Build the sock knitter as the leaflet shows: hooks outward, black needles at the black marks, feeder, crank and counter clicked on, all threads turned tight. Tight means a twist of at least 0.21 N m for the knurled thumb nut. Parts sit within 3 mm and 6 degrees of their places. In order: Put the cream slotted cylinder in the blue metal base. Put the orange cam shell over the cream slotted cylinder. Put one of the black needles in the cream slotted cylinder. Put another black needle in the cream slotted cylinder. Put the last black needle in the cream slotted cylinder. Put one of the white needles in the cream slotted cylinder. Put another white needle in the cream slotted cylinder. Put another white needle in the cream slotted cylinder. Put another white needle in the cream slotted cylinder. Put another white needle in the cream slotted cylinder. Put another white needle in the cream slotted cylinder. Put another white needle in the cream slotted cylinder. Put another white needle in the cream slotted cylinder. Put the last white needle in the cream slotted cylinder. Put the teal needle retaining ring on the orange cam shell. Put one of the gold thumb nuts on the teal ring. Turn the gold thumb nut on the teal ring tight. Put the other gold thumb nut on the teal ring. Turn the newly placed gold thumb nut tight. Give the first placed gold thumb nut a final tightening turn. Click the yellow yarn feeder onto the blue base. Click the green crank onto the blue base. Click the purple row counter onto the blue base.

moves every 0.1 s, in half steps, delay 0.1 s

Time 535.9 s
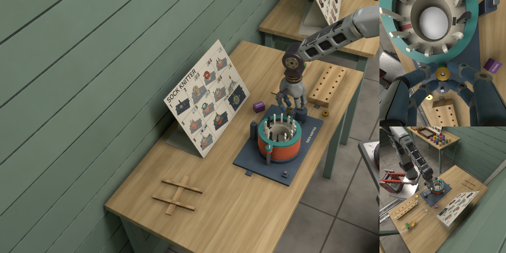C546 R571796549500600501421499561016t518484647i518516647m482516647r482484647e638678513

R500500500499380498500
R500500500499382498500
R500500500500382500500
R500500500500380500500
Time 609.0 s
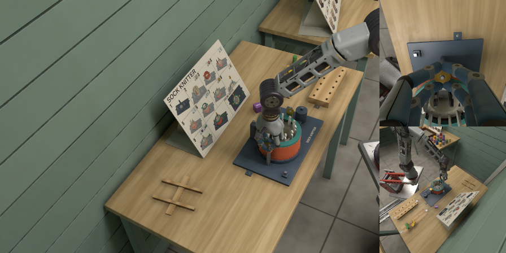C546 R545800507500600500420500560000t519492645i518505646m482506647r482494646e622682503

R500498497500568500500
R500498497500568500500
R500498497500568500500
R500498497500570500500t499507497i500487494
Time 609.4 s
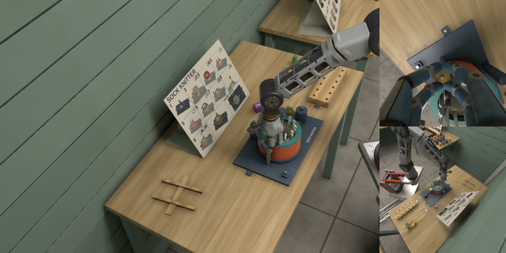C546 R545800507500600500456500590000t519492645i518505646m482506647r482494646e622682503

R500498497500570500500
R500498497500568500500
R500498497500568500500
R500498497500566500500
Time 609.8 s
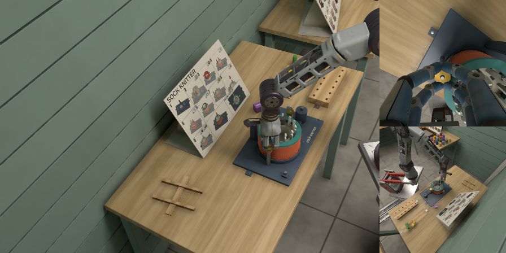C546 R545800507500600500503500600000t519492645i518505646m482507647r482494646e622682503

R500498497500552500500
R500500500500484500500
hold
hold
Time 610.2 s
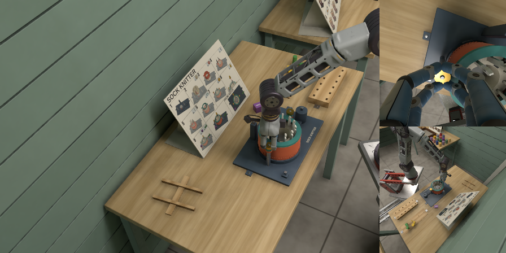C546 R545800507500600500516500599000t519492645i518505646m482506646r482494646e621682503

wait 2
R499498498m500487494r500513494
R499496498t500500499i500497497m500497497r500503497
Rt500489501i500511500m500512500r500489500
R499492498t499483502i500519501m500520501r500482501
R500472500t499482501i500520501m500521500r500480501
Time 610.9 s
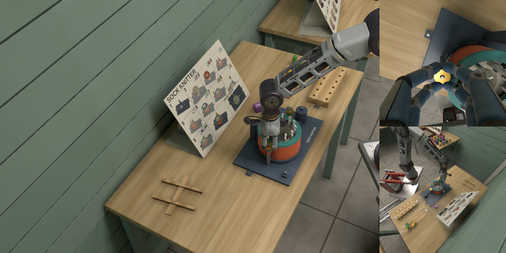C546 R545800507500600500514500599006t519487646i518509645m482509646r482490645e622682503

R500458500500494500500t500491501i500516501r500485501
R500462500500468500500t500497500i500506500m500506500r500494500
R499478498500436500500i500501500m500501500r500499500
R500488497499414498500i500498500r500502500
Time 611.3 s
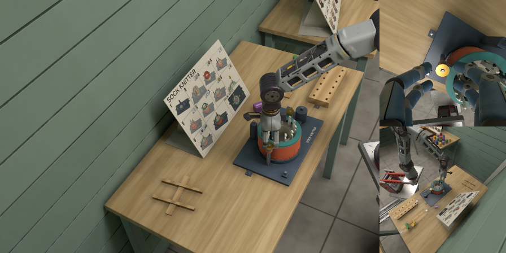C546 R545793507500600500499500600037t518474647i518527647m482526646r482473646e625681502

R499492498499406498500m500499500
R499494498499402498500r500501500
R500496500500402500500
R500496497498402501500
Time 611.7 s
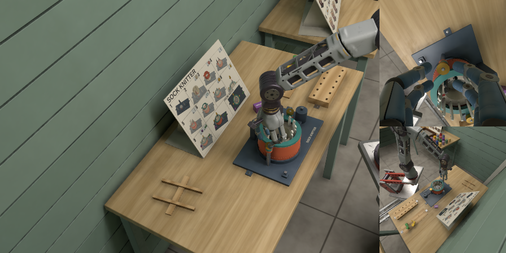C546 R545791507501600500431500573035t518474647i518525647m482526646r482475646e626681502

R500496497498402501500
R499494496499402498500
R498496497500402500500
R498496497500402500500
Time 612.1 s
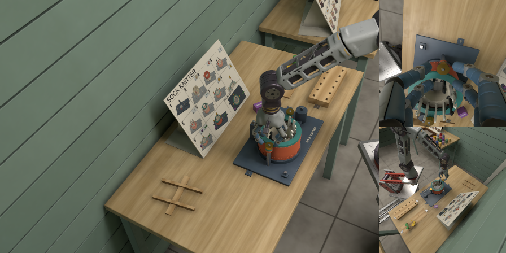C546 R545791506500600500402500521035t518474647i518525647m482525646r482475646e626680502

R500496497500402500500
R499496496499402498500
R499496496500402500500
R498498494500402500500
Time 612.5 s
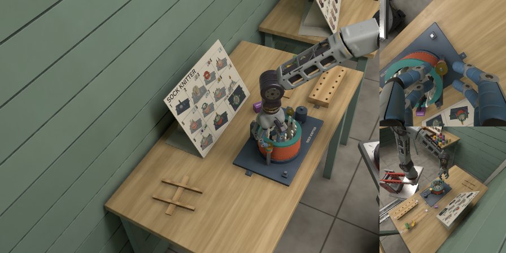C546 R545790505500600500411500454035t518474647i518525647m482525646r482475646e627680502

R498498494500402500500
R498500494499402498500
R498500494500402500500
R498500494500402500500
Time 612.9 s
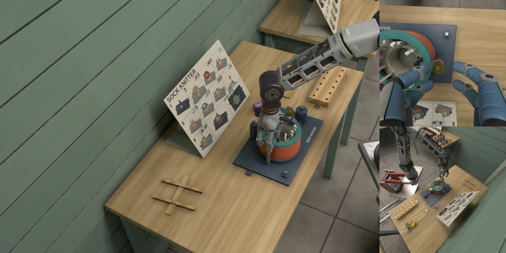C546 R544790504500600500461500408035t518474647i518525647m482525646r482475646e627680501

R499502496500402500500
R499504496500402500500
R499504496500402500500
R500504497500402500500
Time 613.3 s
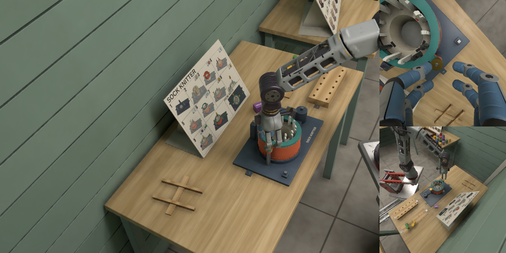C546 R544790503500600500536500407035t518474647i518525647m482525646r482475646e626680501

R499506498500402500500
R499506498500402500500
R499510498499406498500
R500522497500424500500
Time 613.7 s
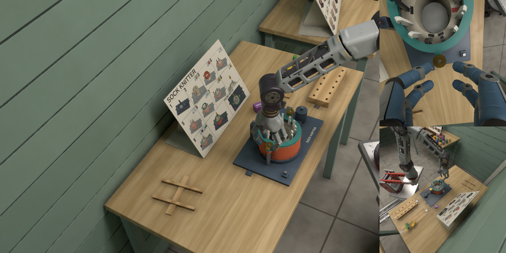C546 R544791503500600500583501444035t518474647i518525647m482525646r482475646e626681501

R499534498500446500500
R502540499500472500500
R501538502
R500524500
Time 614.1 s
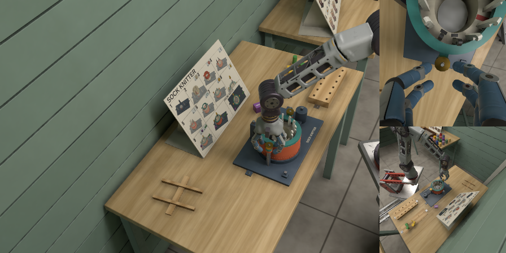C546 R544799502500600500596500474035t518474647i518525647m482525646r482475646e622682501

hold
R500502500
hold
hold
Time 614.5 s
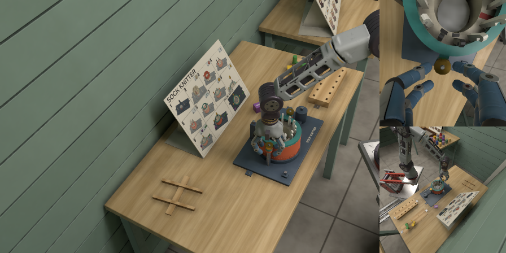C546 R544800502500600500596500473035t518474647i518525647m482525646r482475646e621683501

Rt500504500i500496500m500497500r500503500
Rt500508500i500495500m500494500r500507500
Rt500505500i500495500m500491500r500510500
Rt500506500i500495500m500496500r500505500
Rt500500499i500499500m500496500r500505500
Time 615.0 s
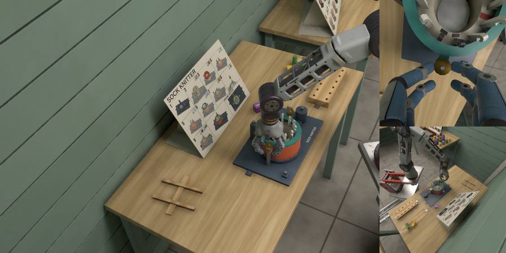C546 R544800503500600500596500473027t518479647i518521647m482521646r482480647e621683501

Rt500507498i500492497m500494498r500507498
Rt500518492i500475489m500477490r500523489
Rt500529486i500461479m500465480r500535479
R500498500498508501500t500532483i500458474m500466478r500533477
